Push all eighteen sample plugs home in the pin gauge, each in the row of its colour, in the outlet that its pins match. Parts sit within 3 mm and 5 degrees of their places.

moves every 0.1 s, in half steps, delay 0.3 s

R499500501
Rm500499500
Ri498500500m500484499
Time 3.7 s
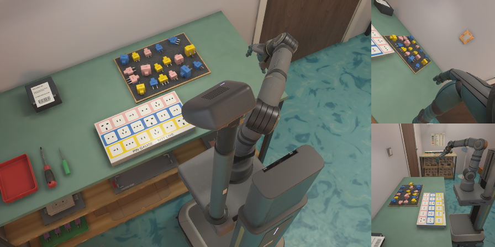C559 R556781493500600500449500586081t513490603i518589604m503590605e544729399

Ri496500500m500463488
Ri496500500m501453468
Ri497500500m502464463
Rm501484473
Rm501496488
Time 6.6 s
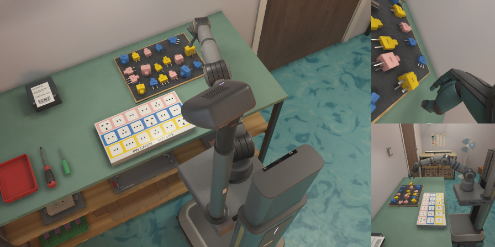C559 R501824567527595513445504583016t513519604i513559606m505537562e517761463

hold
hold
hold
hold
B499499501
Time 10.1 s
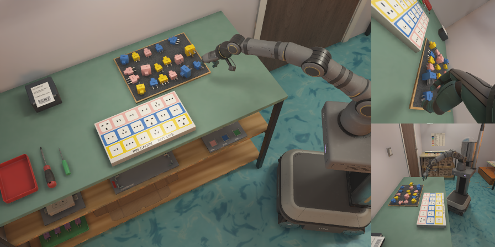C559 R514825526502596528400500506016t513519604i513560605m505537562e610764481

B480468532
B484474527
B487479522
B490485516
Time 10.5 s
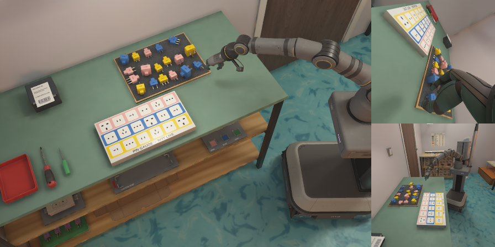C559 R519825522499596528400500496016t513519604i513560605m505537562e617764486

B494491510
B498496504
B501495502
B503489504
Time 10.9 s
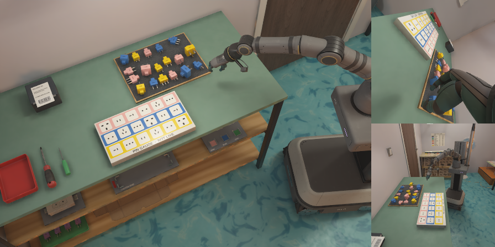C559 R521825520497596527401500489016t513519604i513560605m505537562e622764491

B505480507
B507472510
B508464513
R500500503 B510457517
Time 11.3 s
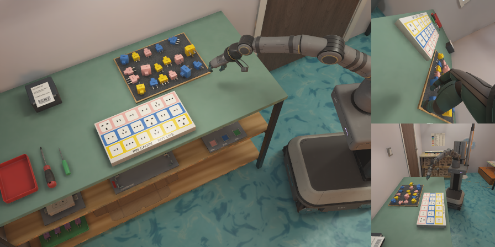C559 R520825521497596528401500488016t513519604i513560605m505537562e621764494

B512450520
B514443522
B516438523
B517434525
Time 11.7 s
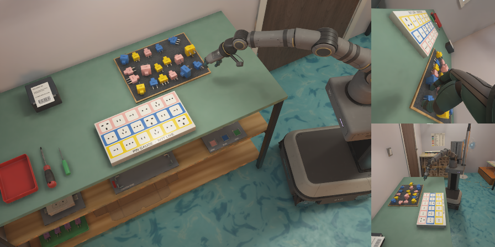C559 R514825529496596527401500484016t513519604i513560605m505537562e615764507

B518430527
B519427528
B519425528
B519424529
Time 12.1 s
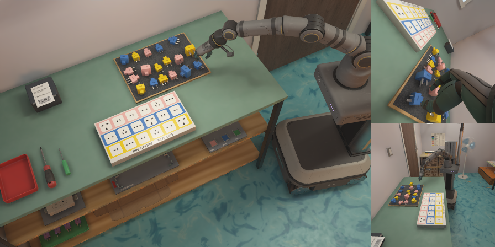C559 R503825541494596527403500477016t513519604i513560605m505537562e604764526

B519424529
B520425529
B519427528
B518430527
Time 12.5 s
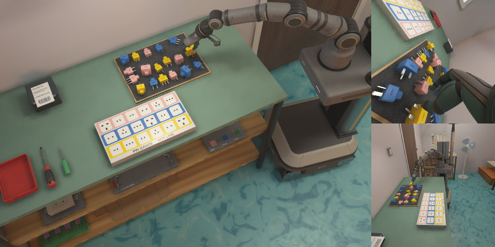C559 R490825553492596526404500471016t513519604i513560605m505537562e594764543

B517434526
B516438524
B515443522
B513449519
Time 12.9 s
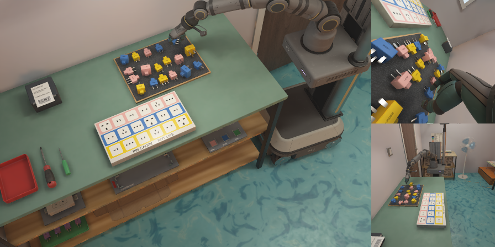C559 R475825565490596526407500463016t513519604i513560605m505537562e580764563

B511456517
B509463514
B507470511
B505478508
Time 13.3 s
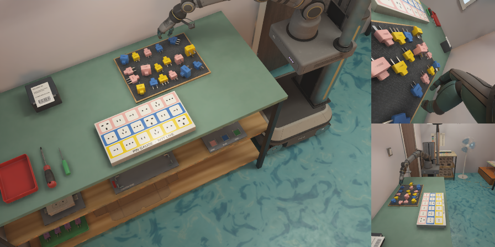C559 R461826575488596525410500457016t513519604i513560605m505537562e564764581

B503487505
hold
hold
hold
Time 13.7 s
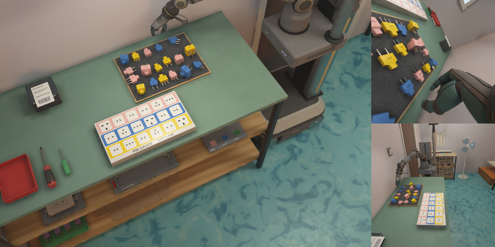C559 R455826579488596525411500455016t513519604i513560605m505537562e560764586

hold
R499512499
R496526496
R493544490500502500500
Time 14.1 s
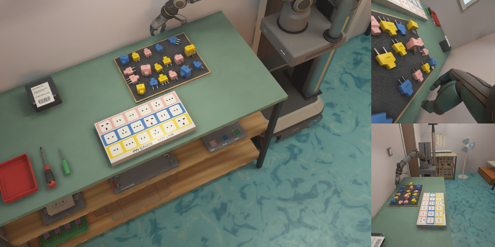C559 R454825579487596525411500454016t513519604i513560605m505537562e559764587

R492554488
R492560488
R493560490500502500500
R496556493
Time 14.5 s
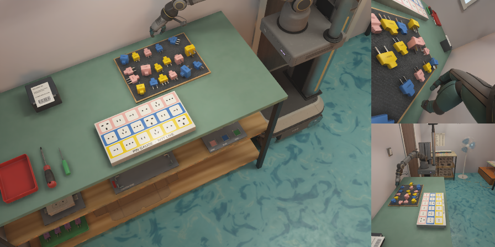C559 R454830578488596525411500455016t513519604i513560605m505537562e557768586

R499552496
R499540499
R500528500
R500516500
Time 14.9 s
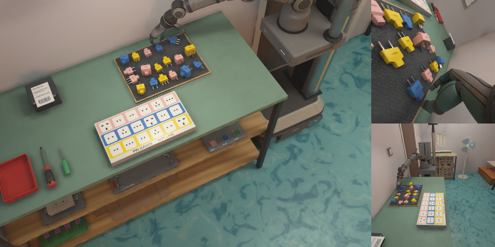C559 R453838576488596525410500456016t513519604i513560605m505537562e556772585

hold
R500502500
hold
hold
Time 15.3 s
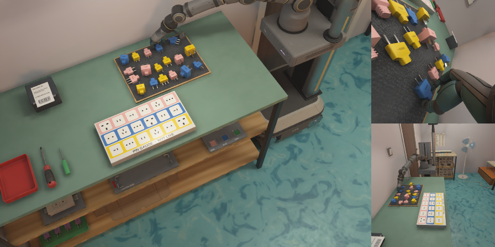C559 R453844576488596525410500456016t513519604i513560605m505537562e555775585

Rt500502501i500497500
R499500501t500504501i500494500
Rt500505500
Rt499506500i500494500
Rt500506500i501494500
Rt500505500i501494500
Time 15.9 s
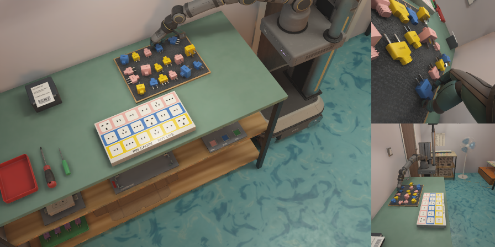C559 R452844576488596525410500456014t513520605i513557606m505537562e555775585

R501502501t500503499i500496499
R501500501t501507498i501492497m500500499
R501490501t501512496i502487495m500500497
R500476500
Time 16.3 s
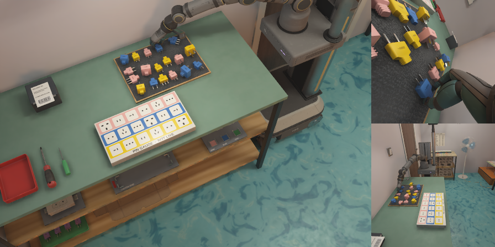C559 R452844576488596525410500456007t513525605i513553606m505537562e555775585

R501450499t501510497i502490497m500500497
R505430493499498499500t501506498i501494498m500500497
R520424477500490492500t501505498i501495498
R536432454501480483500m500500497
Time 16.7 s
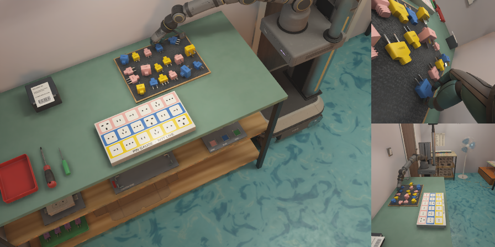C559 R452842576488596525410500456006t513526605i513551605m505537560e555774585

R563454418503464473500
R583474389503450468500t500506499
R601490370502438466500t500508498i501493498m500500499
R610496360499432466500t500509498i501492498m500501498
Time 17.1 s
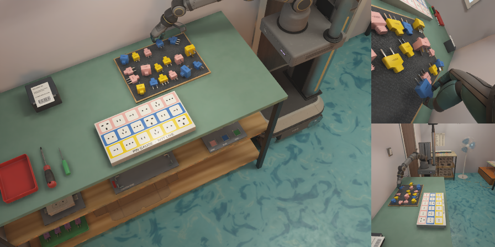C559 R455832573490596524412503452007t513525604i513552605m506537557e557769585

R613498357497428470500t501510497i501491497
R615500356496426474500t501511497i501489497
R616500357492424480500t502512497i502488496m500500499
R616500357488424487500
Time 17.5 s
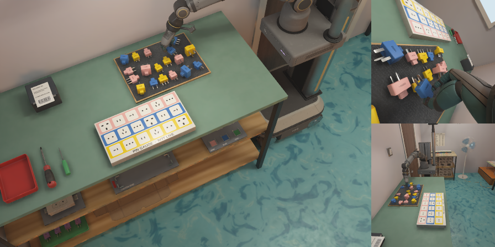C559 R472829551501597524436519425007t513526604i513552605m506538554e560764581

R619500357486424494500
R619502357484426501500t501512496
R619500357480428508500
R619500360477430513500t500510497i501489497
